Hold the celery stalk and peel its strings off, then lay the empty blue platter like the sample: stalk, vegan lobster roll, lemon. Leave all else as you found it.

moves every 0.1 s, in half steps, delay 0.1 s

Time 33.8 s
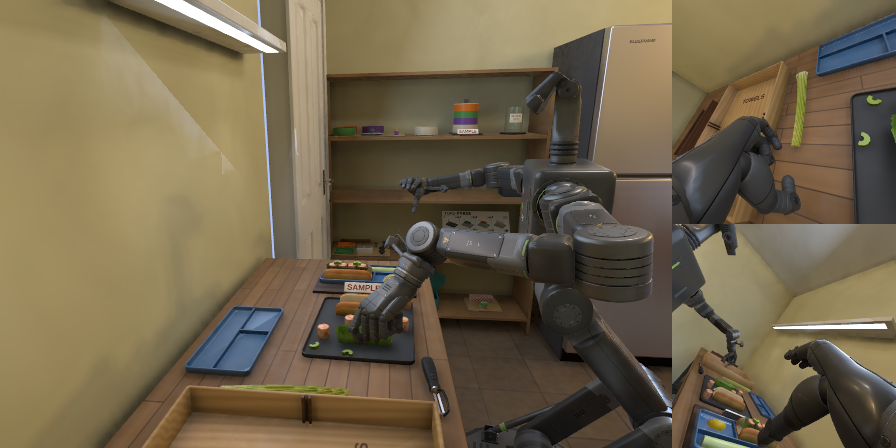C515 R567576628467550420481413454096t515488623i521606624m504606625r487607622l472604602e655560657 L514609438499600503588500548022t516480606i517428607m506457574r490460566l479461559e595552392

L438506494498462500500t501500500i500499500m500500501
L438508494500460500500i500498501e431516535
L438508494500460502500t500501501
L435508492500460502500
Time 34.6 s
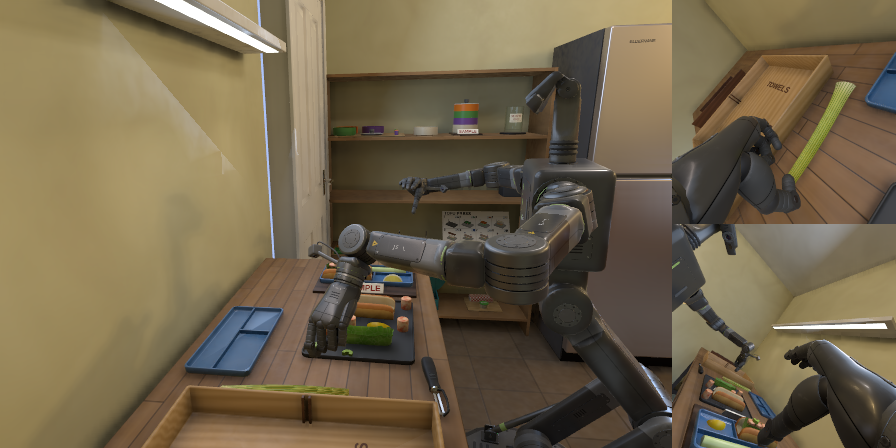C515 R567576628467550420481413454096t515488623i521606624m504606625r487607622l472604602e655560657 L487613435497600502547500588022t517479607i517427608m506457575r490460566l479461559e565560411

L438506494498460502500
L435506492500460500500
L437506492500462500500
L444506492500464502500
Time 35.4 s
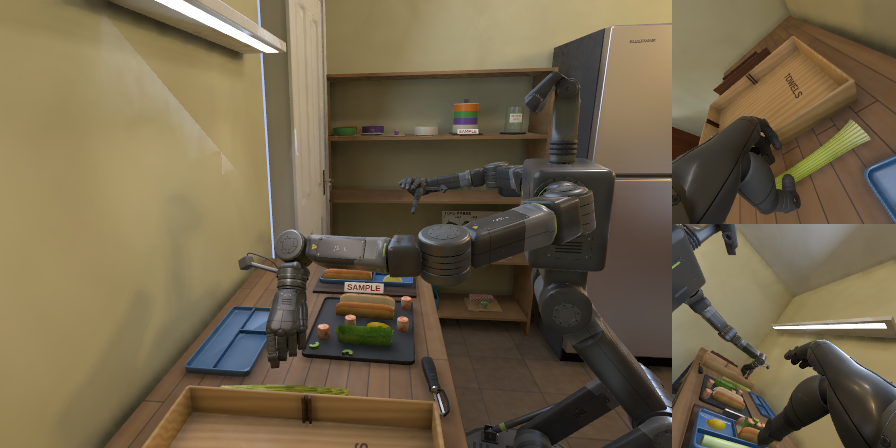C515 R566576628467550420481413454096t515488623i521606624m504606625r487607622l472604602e655560657 L467616433497600500506500600022t517479607i517427608m506457575r490460566l479461559e547563436

hold
hold
hold
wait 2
L506498497
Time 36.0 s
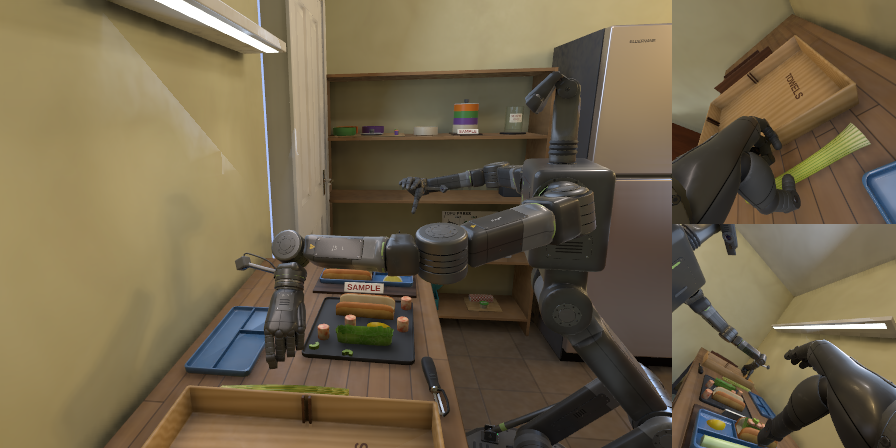C515 R566576628467550420481413454096t515488623i521606624m504606625r487607622l472604602e655560657 L466616433496600500505500600022t517479607i517427608m506457575r490460566l479461559e546563439

hold
hold
hold
L502510498
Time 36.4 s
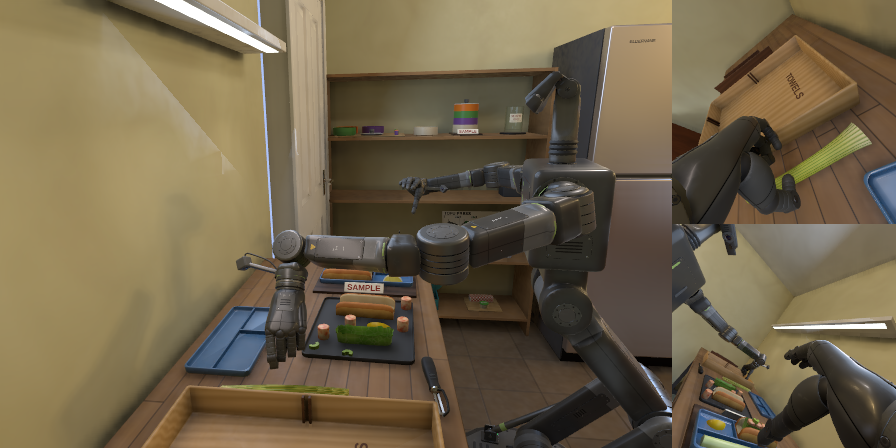C515 R567576628467550420481413454096t515488623i521606624m504606625r487607622l472604602e655560657 L467616433496600500505500600022t517479607i517427608m506457575r490460566l479461559e547563438

L500524498
L500546498500498498500e495512517
L498560498
L498562498
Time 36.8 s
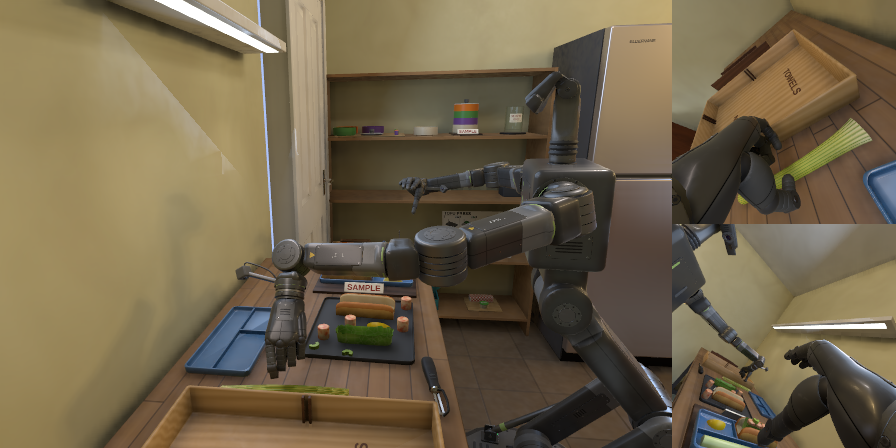C515 R566576628467550420481413454096t515488623i521606624m504606625r487607622l472604602e655560657 L466624432497600500504500600022t517479607i517427608m506457575r490460566l479461559e546566441

L500554498
L502542500
L502530500
L502516500
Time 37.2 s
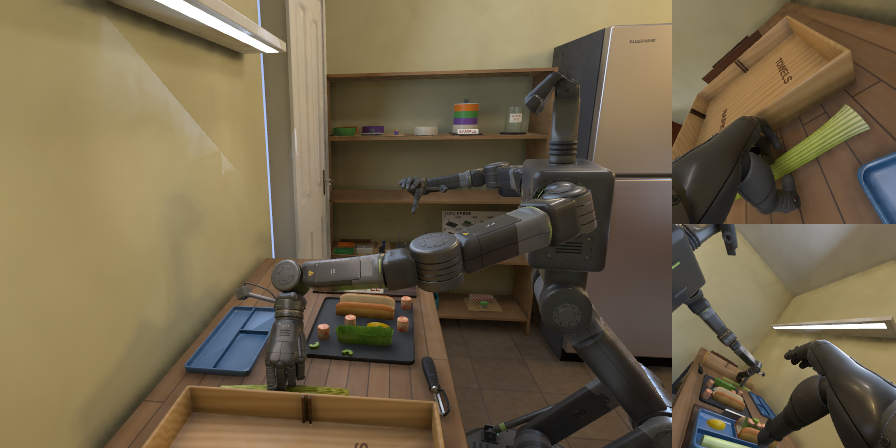C515 R566576628467550420481413454096t515488623i521606624m504606625r487607622l472604602e655560657 L466633432497600500504500600022t517479607i517427608m506457575r490460566l479461559e545570444

hold
L502498498
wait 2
L502500498
L502502500
L502506500
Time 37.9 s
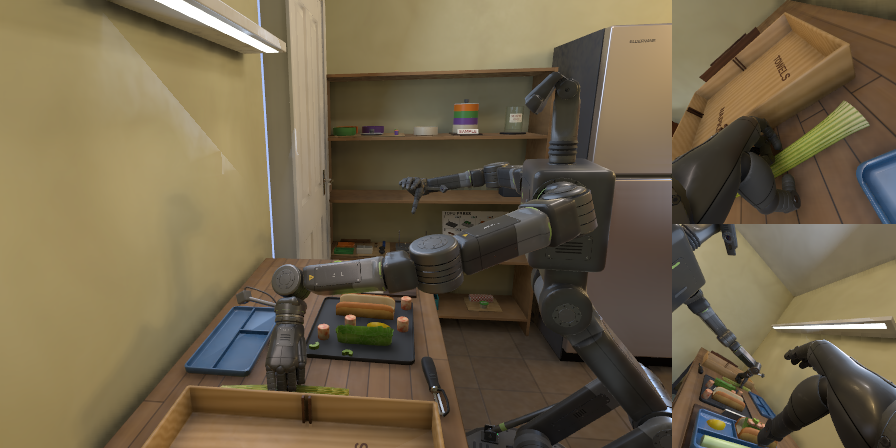C515 R566576628467550420481413454096t515488623i521606624m504606625r487607622l472604602e655560657 L466635432497600500504500600022t517479607i517427608m506457574r490460566l479461559e545571445

L502506500
L502498500
hold
hold
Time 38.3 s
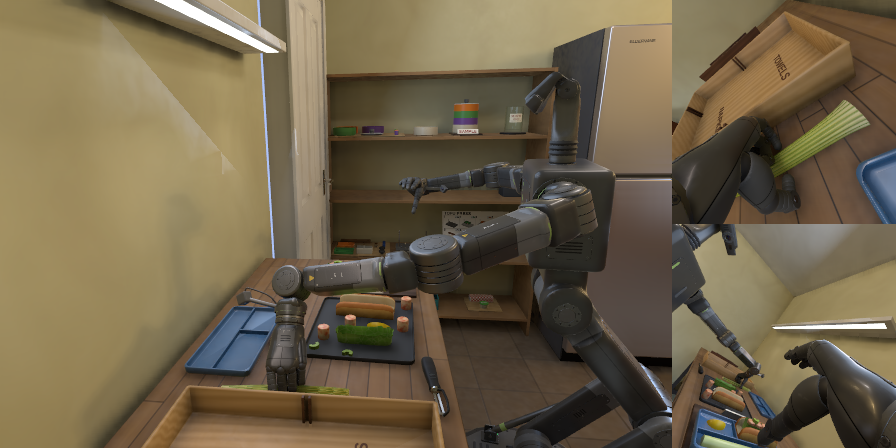C515 R567576628467550420481413454096t515488623i521606624m504606625r487607622l472604602e655560657 L466635432497600500504500600023t517479607i517427608m506457574r490460566l479461559e545571445

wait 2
L502498498
Lt500496500i500504500
Lt500495500i500505500
Lt501495500i501505500
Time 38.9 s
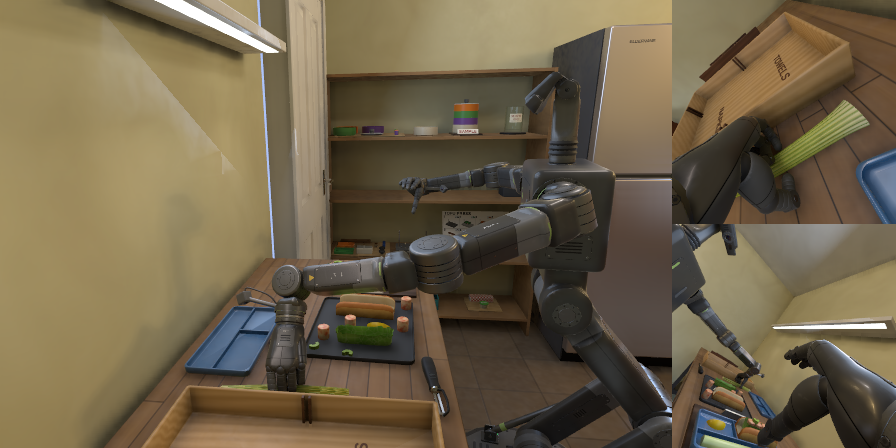C515 R566576628467550420481413454096t515488623i521606624m504606625r487607622l472604602e655560657 L466635432497600500504500600018t516476607i517430608m506457574r490460566l479461559e545571445

Li501505500
Li501505500
Lt500499500i500505500
Lt500498500i500505500
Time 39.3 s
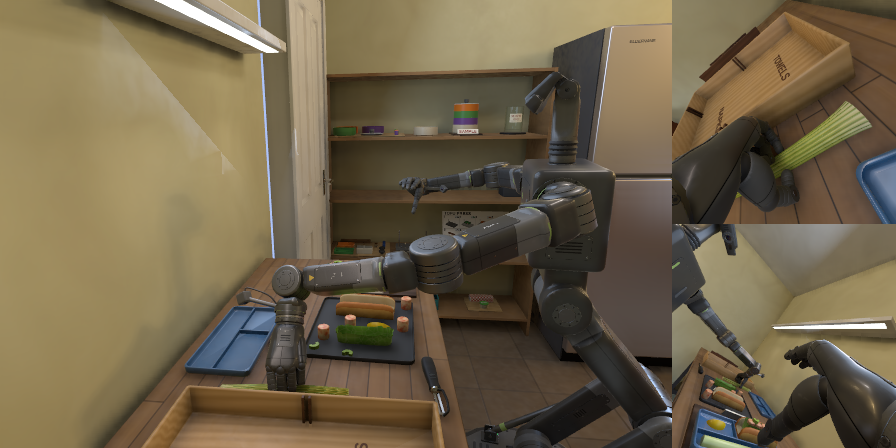C515 R566576628467550420481413454096t515488623i521606624m504606625r487607622l472604602e655560657 L466635432497600500504500600012t517473607i518436608m506457574r490460566l479461559e545571445

Lt500497500i500501500
L502500500t500499499i500502499m500500499
Lt500497498i501505498m500500497r500499498l500500498
L502502500t500497498i501505497r500500497
Lt500495498i501506497m500500497r500500497l501500497
Lm500500497r500500497
